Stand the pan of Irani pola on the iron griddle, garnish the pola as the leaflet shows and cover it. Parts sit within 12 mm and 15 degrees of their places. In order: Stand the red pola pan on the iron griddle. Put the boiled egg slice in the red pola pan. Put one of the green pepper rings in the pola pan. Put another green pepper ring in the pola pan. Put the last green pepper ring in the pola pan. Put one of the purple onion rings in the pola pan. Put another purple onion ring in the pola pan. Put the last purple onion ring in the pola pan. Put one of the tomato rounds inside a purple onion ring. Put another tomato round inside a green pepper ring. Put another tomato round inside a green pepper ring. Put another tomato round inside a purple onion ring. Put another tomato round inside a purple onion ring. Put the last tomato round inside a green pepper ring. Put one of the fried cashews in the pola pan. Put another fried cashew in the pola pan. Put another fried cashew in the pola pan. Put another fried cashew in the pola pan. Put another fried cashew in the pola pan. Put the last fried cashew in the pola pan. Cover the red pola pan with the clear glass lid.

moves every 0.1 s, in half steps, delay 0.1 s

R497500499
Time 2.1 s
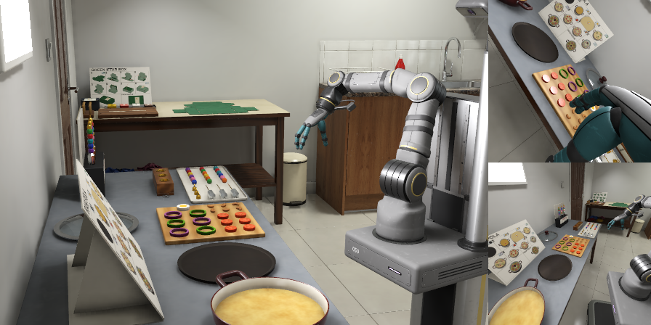C514 R555600703500600500412500453081t513490603i518589604m503590605e627552659

R497496499
R497484499e500484500
R499468498e500468500
R499452498e500454500
R499440498e499450498
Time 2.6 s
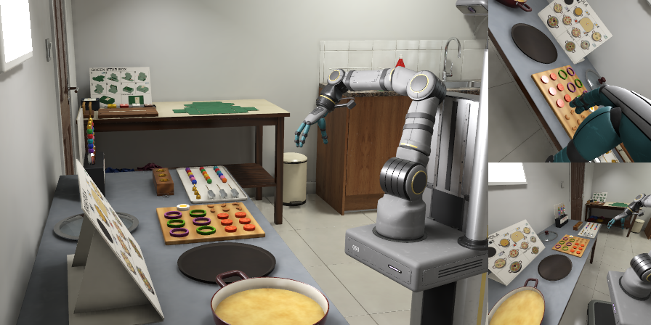C514 R555597703500600500412500453081t513490603i518589604m503590605e627548659

R497442499e499450498
R497444499e498450501
R497450499e500450500
R497450499e500450500
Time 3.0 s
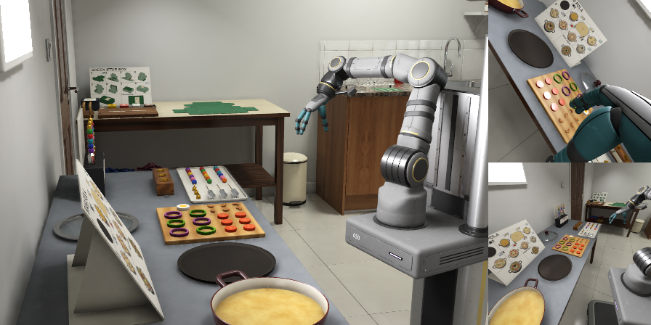C514 R555586703500600500412500453081t513490603i518589604m503590605e627539659

R497452499e500450500
R497452499e500450500
R499450498e500450500
R499454498e500452500
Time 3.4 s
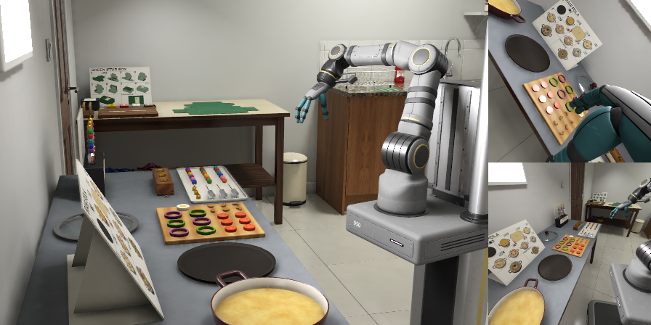C514 R555578704500600500412500453081t513490603i518589604m503590605e627532659

R499466498e503454501
R497482499
hold
hold
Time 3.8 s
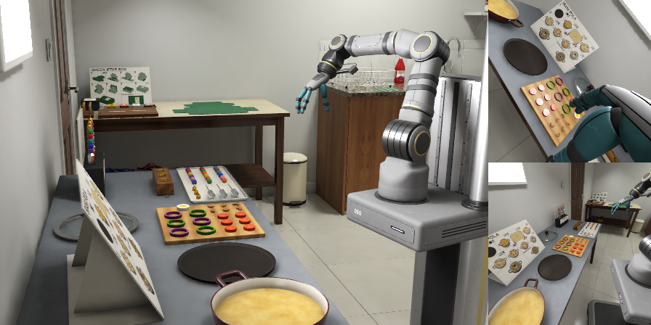C514 R555572704500600500412500453081t513490603i518589604m503590605e627524659

hold
hold
B501500499
B505502490
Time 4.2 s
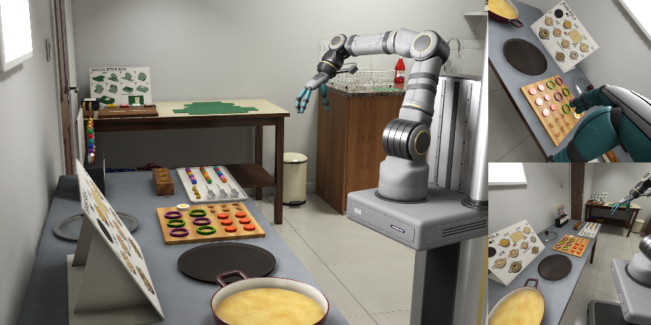C514 R555572704500600500412500453081t513490603i518589604m503590605e627524659

B512504474
B520506456
B527507444
B530508438
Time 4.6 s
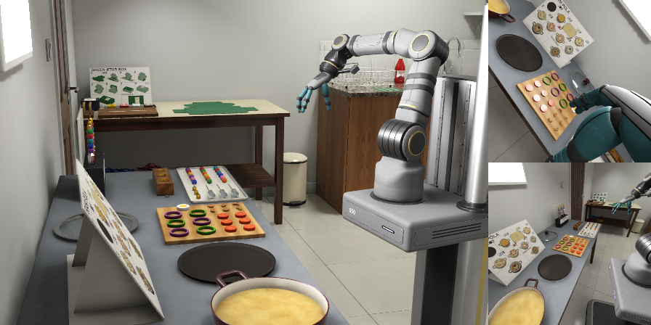C514 R556572705500600500408500461081t513490603i518589604m503590605e625524655

B529508439
B525507447
B518505462
B509503480
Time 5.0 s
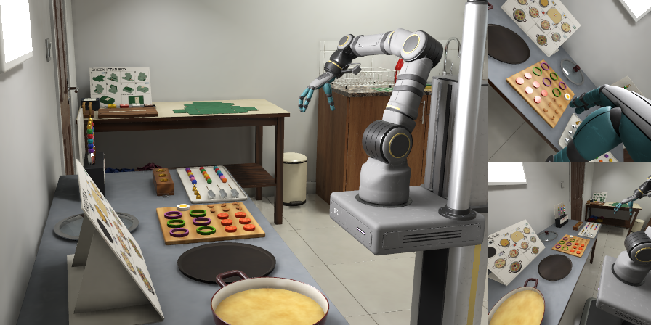C514 R558572707500600500403500477081t513490603i518589604m503590605e618524647

hold
hold
hold
hold
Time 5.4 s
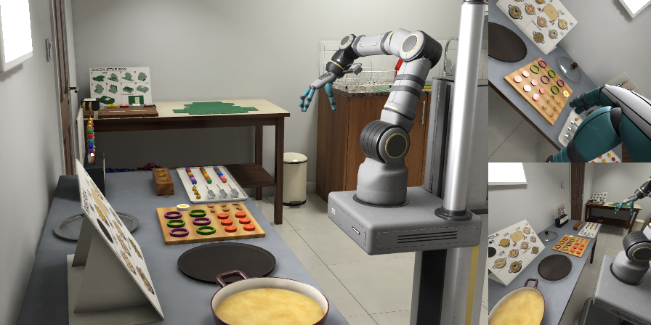C514 R559572707500600500402500479081t513490603i518589604m503590605e617524645

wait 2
Rt501500500i500501500
Rt520513502i501508497m500504499
Rt544538495i502516491m500514497
Rt549563479i504529480m500530489
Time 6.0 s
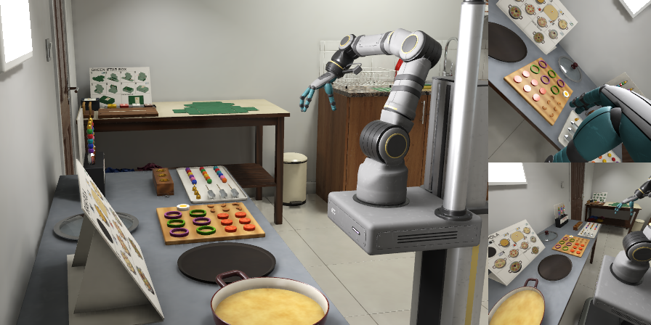C514 R559572707500600500402500479081t523495605i518592603m503592605e617524645

Rt527576463i504527479m500529487
Rt495567463i503517485m500521487
hold
Rt489515490i501500500m500506494
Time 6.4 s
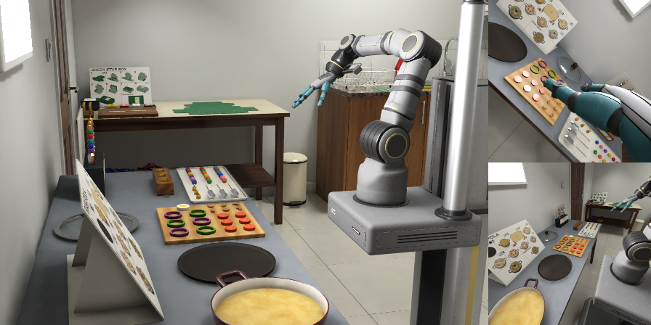C514 R559572707500600500402500479033t561576568i522619584m503623592e617524645

Rt494504499i499491507m500499501
Rt500499501i498472511m501481510
Rt501497503i497457506m501458511
Ri498459495m501454504
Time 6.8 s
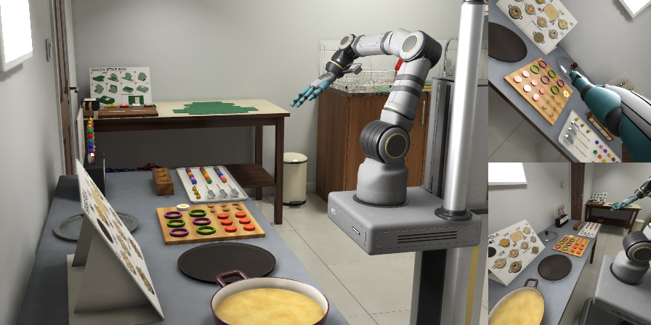C514 R559572707500600500402500479011t552584564i521600597m504615596e617524645

Rt503497501i499477491m500465495
hold
Rt501499501i500498498m500493496
hold
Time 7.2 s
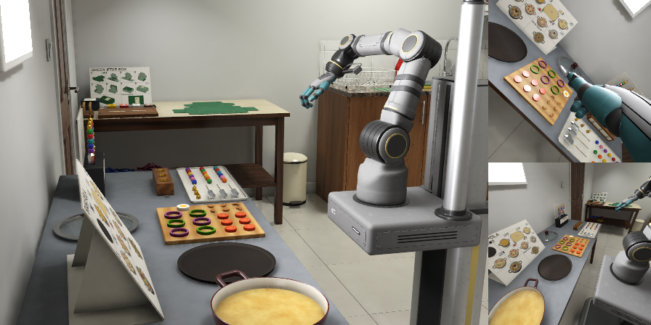C514 R559572707500600500402500479000t554581566i519568589m504572595e617524645

Rt508493500
Rt505495497
Rt510493497
Rt528475496
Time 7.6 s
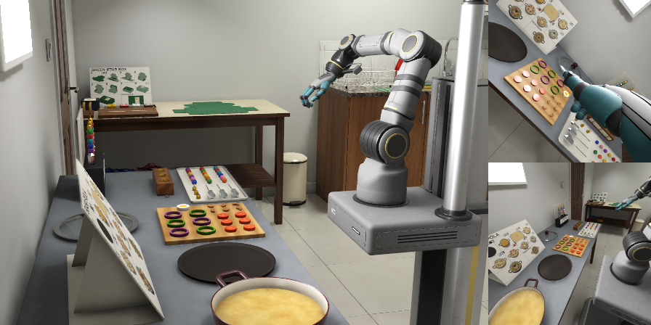C514 R559572707500600500402500479000t560576565i519568588m504571594e617524645

Rt529473496
Rt525470494
Rt516474492
Rt512475491
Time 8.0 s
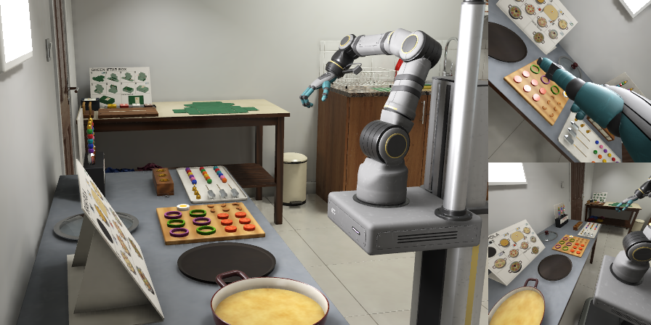C514 R559572707500600500402500479012t590545560i519568588m504571594e617524645

Rt510473490
Rt507474489
Rt504474488
hold
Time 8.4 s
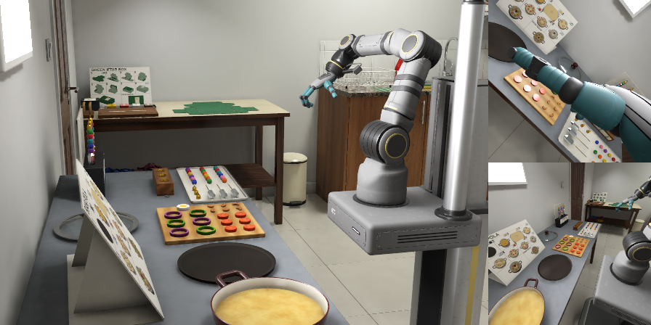C514 R559572707500600500402500479042t601515548i519568588m504571594e617524645

Rt500489495
Rt500495498
hold
hold
R496500500
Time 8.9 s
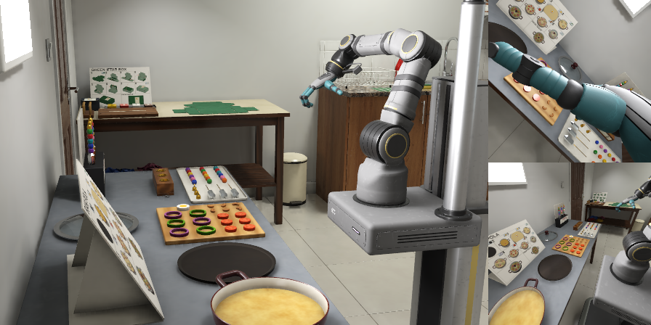C514 R559572707500600500402500479053t601504543i519568588m504571594e617524645

hold
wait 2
R496498498
R494496497499502498500
R487492494499504494500
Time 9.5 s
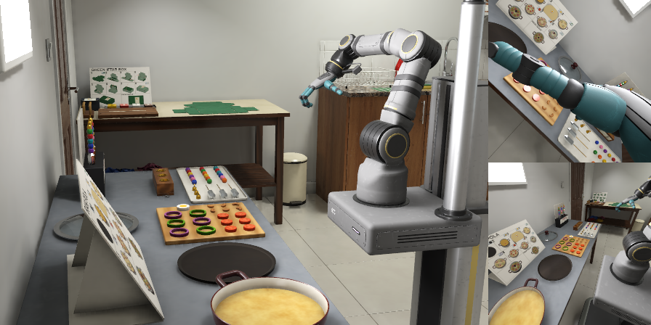C514 R559571707500600500402500479053t601504542i519568588m504571594e616524645

R478488490497506490500e486494496
R465480483497510486500e479490496
R455474477496516481500e473488493
R444470470496520477500e463484487
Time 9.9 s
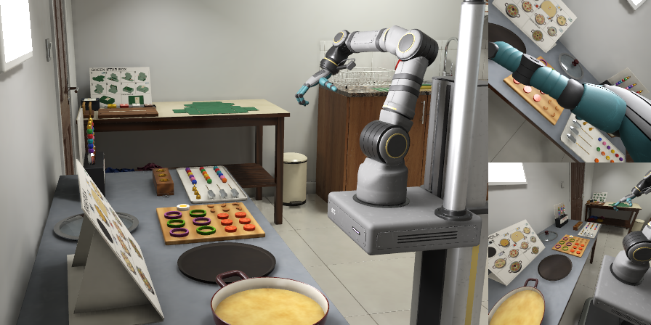C514 R555569705506600498402506484053t601504542i519568588m504571594e614522644

R432468461497526474500e454482485
R420466449498530471500e447482480
R410466439501534469500e441482476
R400470426503540469500e433484471
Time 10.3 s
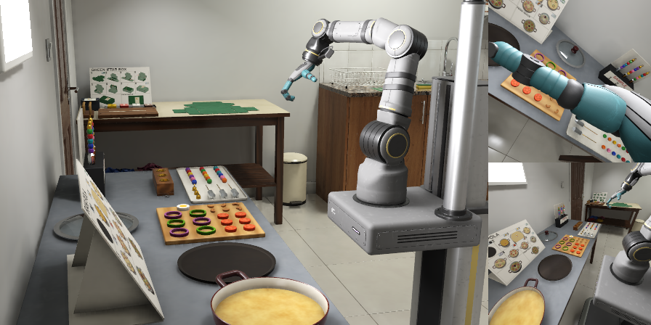C514 R541562696525597493403525503053t601504542i519568588m504571594e603518641

R391474413508544470500e428486467
R384482401512548472500e425490462
R379492389517552477500
R379506376520554482500
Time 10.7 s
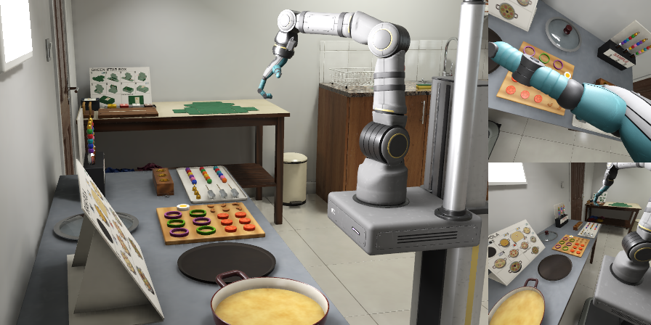C514 R521558679540591490415541532053t601504542i519568588m504571594e589516634

R381518363523556487500
R385532354526556492500
R392544347528554500500e426518439
R403558341529552507500e433522439
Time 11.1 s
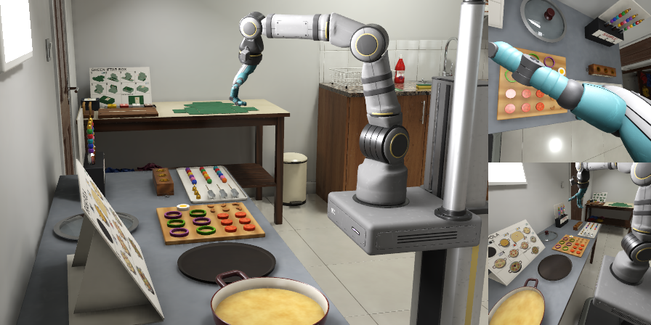C514 R500563653542590490434538565053t601504542i519568588m504571594e575518623

R414570337529550514500e437528437
R419586318531540519500e435538426
R425606292534526524500e434554413
R440624269531514531500e438566404
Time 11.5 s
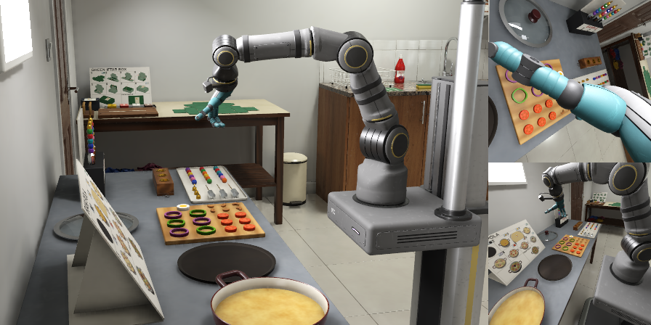C514 R486575625533594497450520584053t601503542i519568588m504571594e566523614

R467636268523508533500e452572403
R494642280514506533500e464576408
R519640298507504533500e476576417
R538634320502504531500e485576426
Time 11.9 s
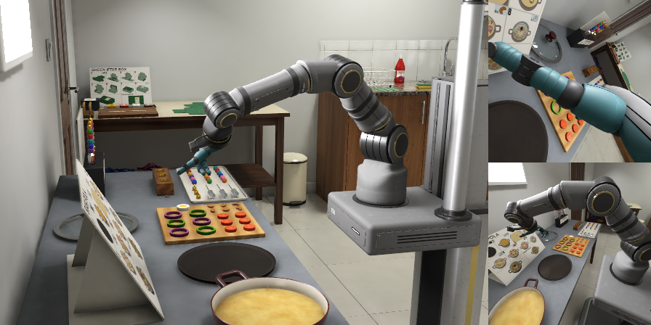C514 R481604580513599511454496589053t601503542i519568588m504571594e555539593

R552624344495504528500e494570437
R558612368492504523500e499564445
R559598393490504519500e502556455
R554582416490506515500e505548465
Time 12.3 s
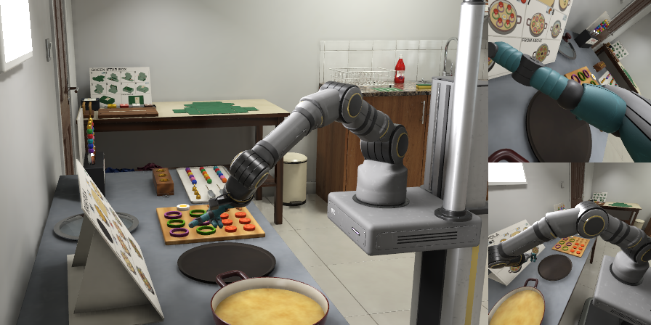C514 R490625554497600509457491590053t601503542i519568588m504571594e554552582

R545564438491506512500e506538474
R534544458493504508500e505526481
R522526474e503516489
R512512489
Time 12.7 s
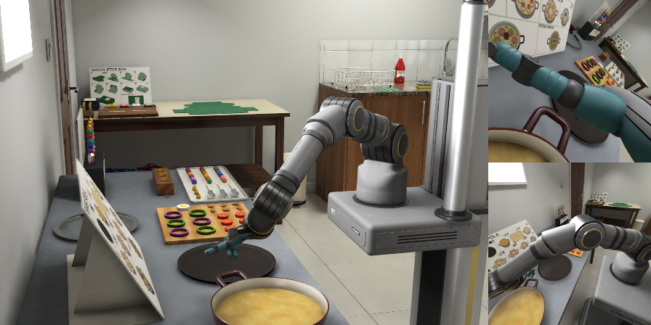C514 R496634545492600505460492591053t601504542i519568588m504571594e555557578

R503504498
hold
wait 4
R500498504
hold
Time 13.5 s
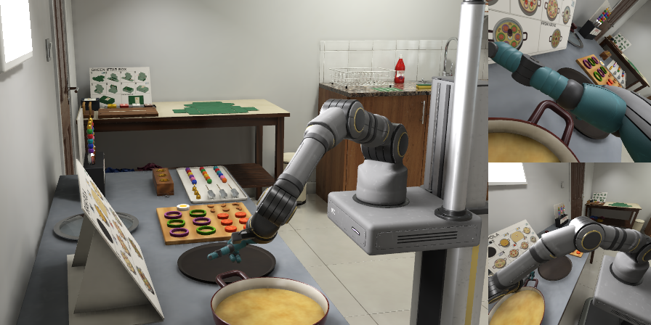C514 R497635544492600505460492591053t601504542i519568588m504571594e555558578

hold
R499498503
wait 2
R498520497498502501500
R496540493
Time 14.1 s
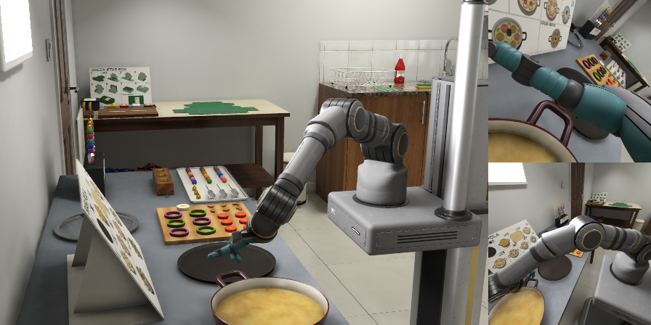C514 R497635544492600504460492591053t601504542i519568588m504571594e555558577

R497556490
R497556490497502499500
R501552490490502494500
R503546489482500489500
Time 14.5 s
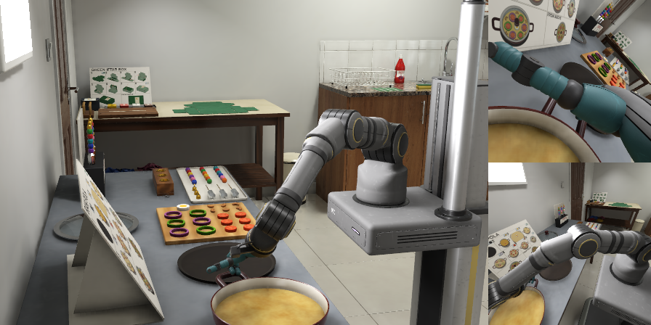C514 R497645542492600503461494592053t601504542i519568588m504571594e554566575

R504534491473500485500
R503522494466500480500
R502510499462500478500
R499504503458500475500
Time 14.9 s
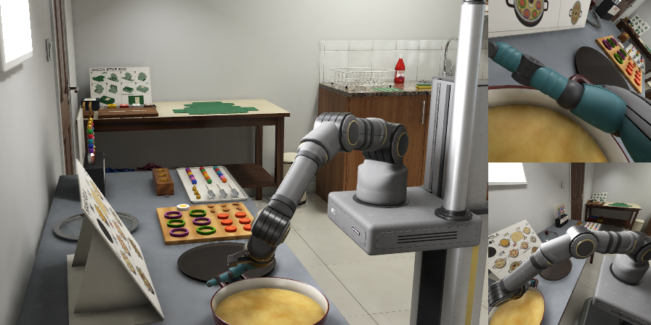C514 R498650539500600490461509592053t601504542i519568588m504570594e551565578

R500498500458500475500
R500498500459500477500
R500498500461500476500
R499496503461500476500
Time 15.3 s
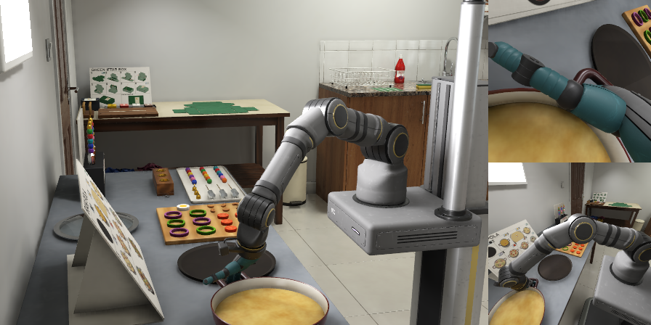C514 R499651539514593466465537586053t601504542i519568588m504571594e546558586

R498494504461500476500
R498494504459500477500
R498494504458500475500
R499494505460500474500
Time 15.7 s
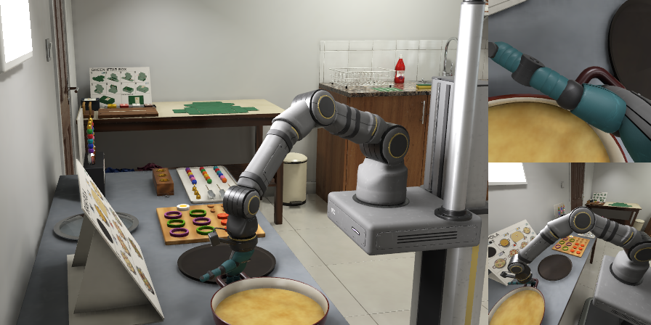C514 R499650538528577442473564572053t601503542i519568588m504571594e538555599

R497486506461500476500e463516569
R497476506464500477500
R494462510469500481500i500498500m500495500
R496448509476500486500m499491499
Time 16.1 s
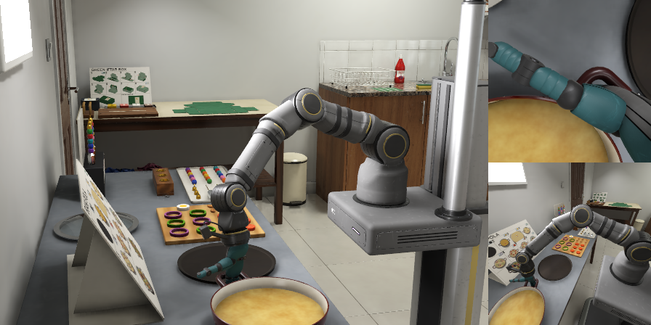C514 R499647538537558427483581556060t601503542i520574588m505579593e533557609

R497436506482500489500i499491500m499486499
R499434505486500492500
R499450503489500493500i499486500m498481499
Ri499485500
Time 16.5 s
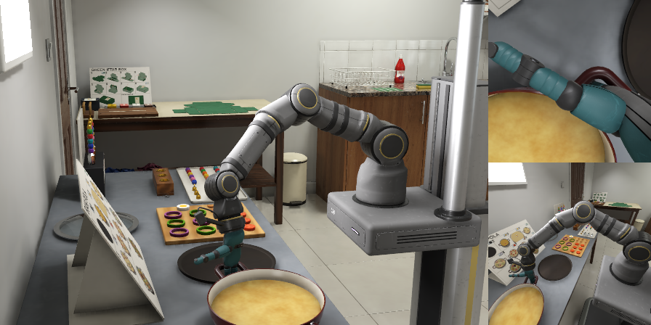C514 R499639538539551424486585550069t601503542i521582588m506588593e534554612

hold
R499486505
hold
hold
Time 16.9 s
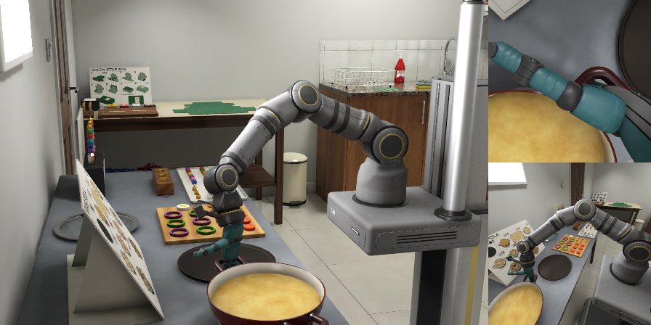C514 R498636538540550423487586550069t601503542i521582588m506588593e534553613

Rt496500512
Rt494510517
R502492503t493516517
Rt491527515
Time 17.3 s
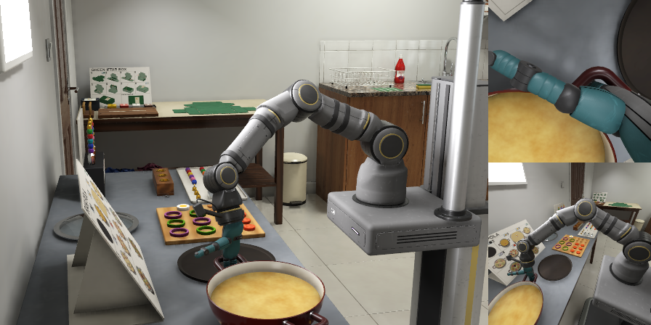C514 R498636538540550423487586550065t597507554i521582588m506588593e534553613

Rt488530512
Rt483531509
Rt478531504
Rt475528500
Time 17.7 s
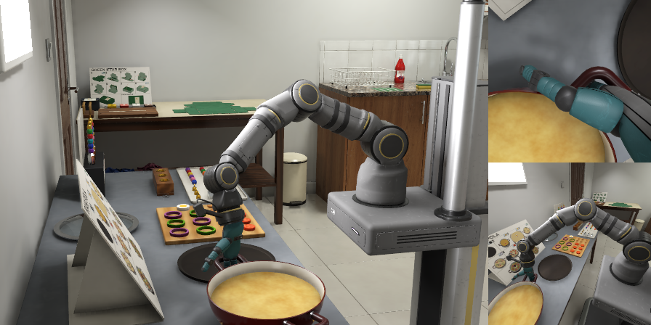C514 R499636538540550423487586550031t583541569i521582588m506588593e534552613

Rt474524497
Rt475518495
hold
hold
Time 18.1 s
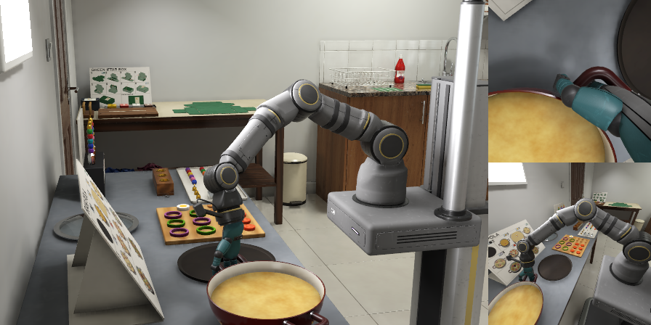C514 R499636538540550423487586550003t554569566i521582588m506588593e534552613

Rt487505496
R500490504
R500480504t488505495
R500466504
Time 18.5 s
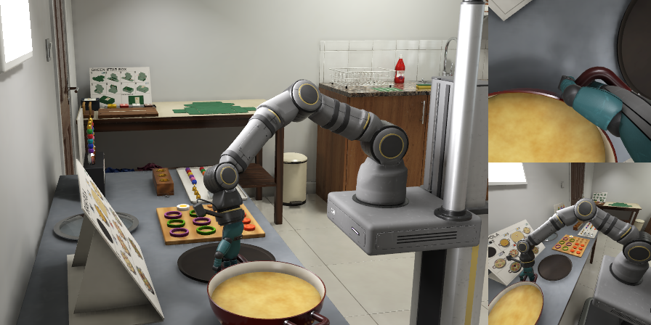C514 R499635538540550423487586550003t552570565i521582588m505588593e535552613

R500446504489502493500t490505495
R502430508488502491500
R498418524489506493500
R494416547490508494500t491505496
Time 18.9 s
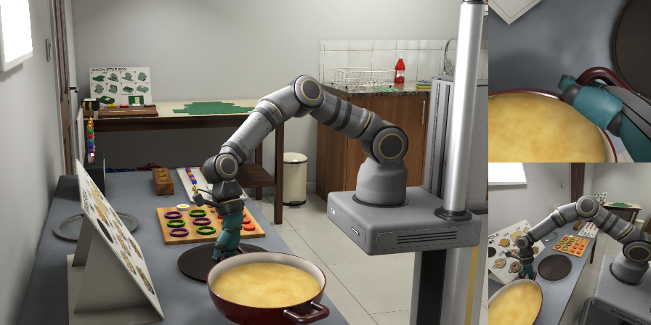C514 R498627539539549422488587548002t552570564i521582588m505588592e537547616

R488432576492510493500
R485452598492510493500e519468565
R481474612492510493500e516476569
R481486617491510496500e515482567
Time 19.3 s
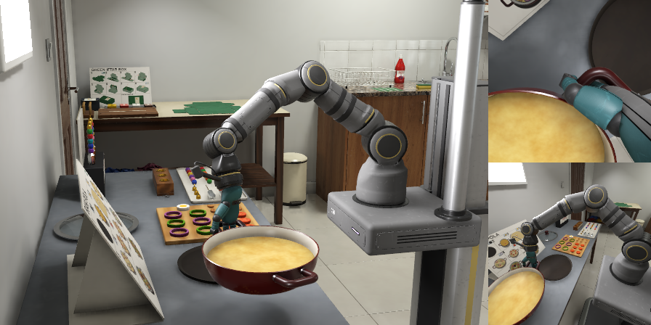C514 R496617552534548419492587548001t552572563i521582588m505588592e542539625

R481492617491508496500e513486564
R483494616493510495500e514492561
R482494614492510493500e514496557
R482494614492510493500e513498555
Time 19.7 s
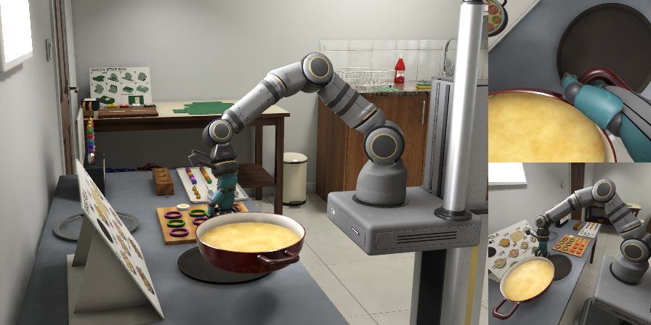C514 R492616573529547417495588548000t552572563i521582588m505588592e545536635

R481494617491510496500e512500553
R481494617491510496500e514504552
R481494617491510496500e513508550
R482494614491510496500e509512548
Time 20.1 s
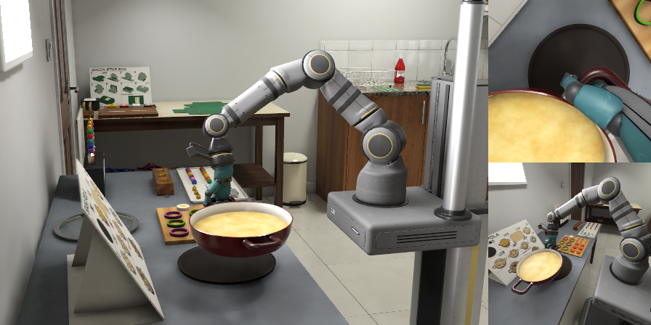C514 R488616593524546415499588547000t552572563i521582588m505588592e548536643

R482498614491510496500e506514547
R484504613491512496500e502520547
R483516604491510496500e496528546
R487532590491510496500e492534543
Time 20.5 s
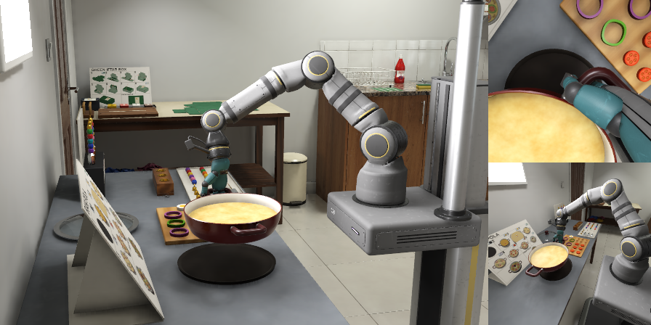C514 R485617614518545413502588547001t552572563i521582588m505588592e549538650

R492546560491508496500e486538536
R497554531e485536527
R500546509e487530517
R503534501492502498500e491524512
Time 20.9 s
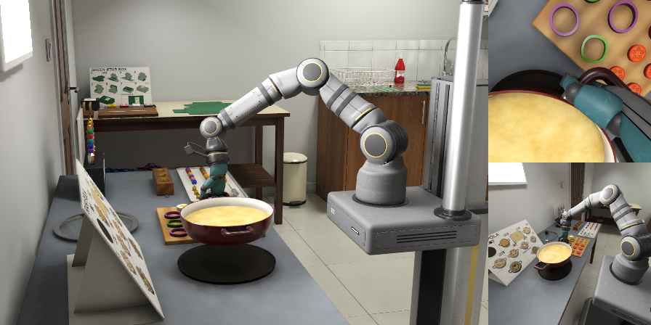C514 R483626624514545412505589546000t551572562i521582588m505588592e546544655

R502516499e496514509
R503502501e499510510
Re500506509
hold
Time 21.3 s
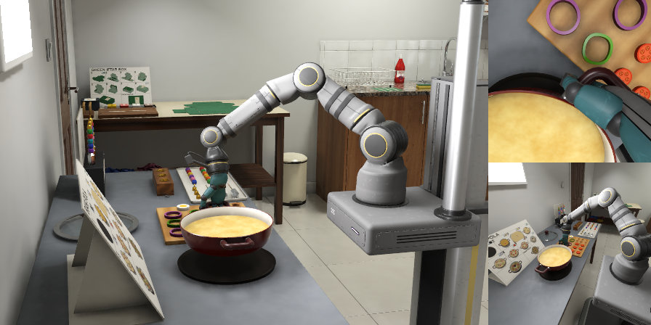C514 R483630624514545412505589546001t552572562i521582588m505588592e545545655

hold
R502508496494500497500
R502522492496500498500
R503534489500500500500
R502534492501500502500
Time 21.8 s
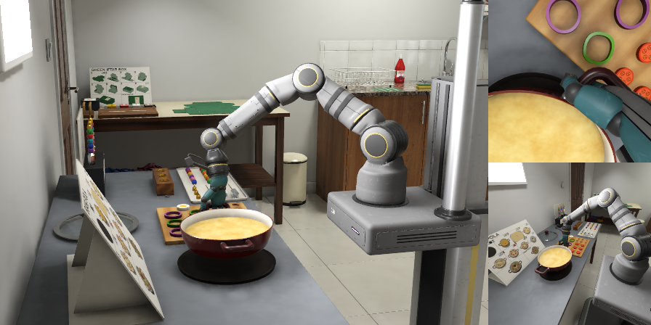C514 R483633623514546412505588547001t552572562i521582588m505588592e545546654

R503534494501500502500
R503534498502500499500
R503532498509500500500
R503528498513500502500
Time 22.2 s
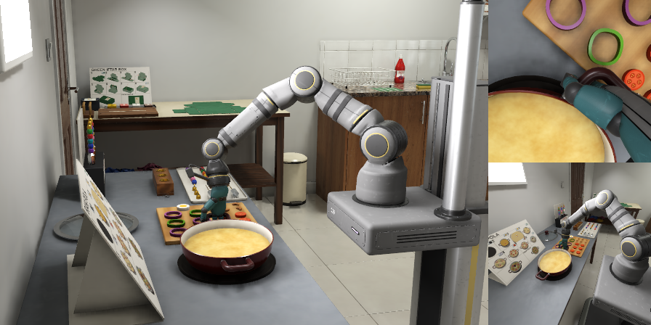C514 R483641622513551415503585552000t551572562i521581588m504587593e542548652

R502516499511500503500t492502499e496498489
Rt492502500e501500497
Rt492501501m501489499
Rt492501501i499493499
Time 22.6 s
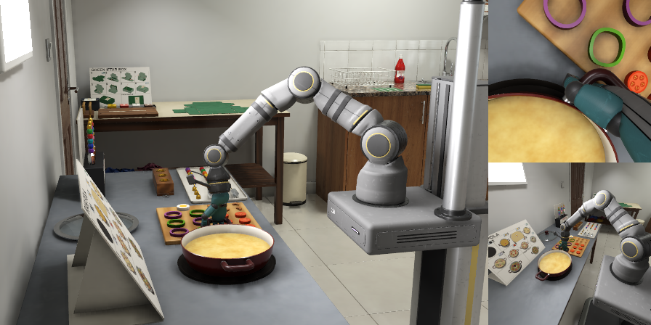C514 R483645622512558419502581559000t548573563i521574589m503580593e541547650

hold
Rt506497503i500499500m500499500
Rt527486501i501500500m500499500
Rt533483495
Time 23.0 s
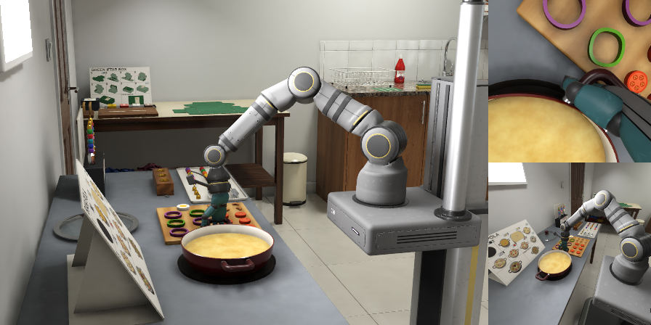C514 R483645621512558419502581558000t555569566i521575589m503580593e541547650

R502504499501500502500t531482491i500499500m500499500
Rt524476491
Rt520468492
Rt516465492
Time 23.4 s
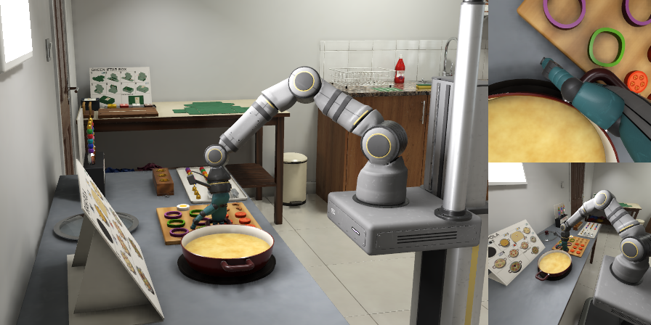C514 R483645621512558420502581559017t587548558i521575589m503580593e541547650

Rt510464489
Rt504471489
hold
hold
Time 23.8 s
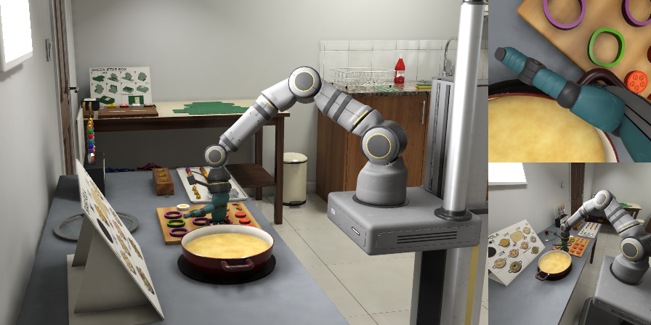C514 R483645621512559420502581559059t600506546i521575589m503580593e541547650

R501504497507500501500
R501508497515500503500
R501510497521500504500
R501510497524500505500
